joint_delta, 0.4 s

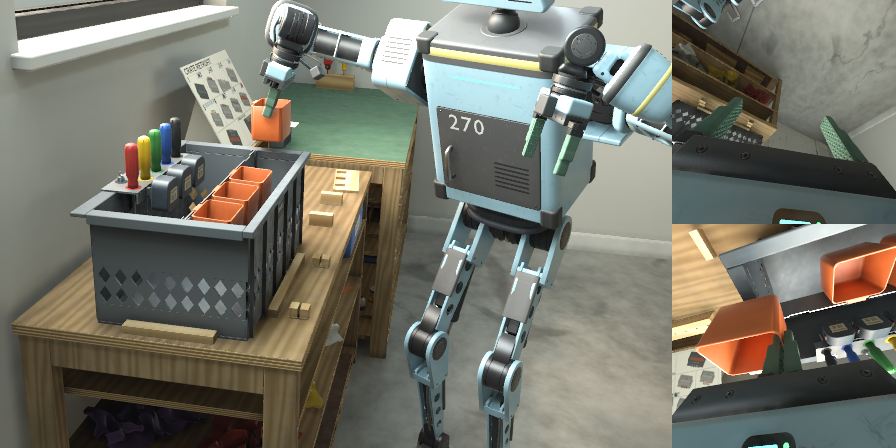R joints -42 104 80 124 87 -105 107, 401 -415 341, 13 -26 -96, 88 48 -1, 2. L joints 99 60 -48 133 -80 107 -147, 368 249 365, 16 -13 -98, 63 78 0, 110. Torso joints 447. Base. Camera 1611 726 703, -74 -57 -36, -62 78 5

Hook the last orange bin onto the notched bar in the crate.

R466630408422462622553498 L505499502501504502503500 T498 B500500500
